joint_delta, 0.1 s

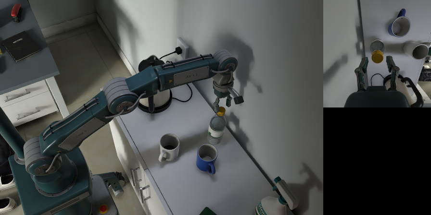R joints 9 51 41 -13 86 -99, 676 -149 236, -1 -22 -98, -100 -1 1, 42. Base. Camera 139 -647 1171, 29 52 -80, 87 -49 0

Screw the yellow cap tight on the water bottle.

R528522450591541465479
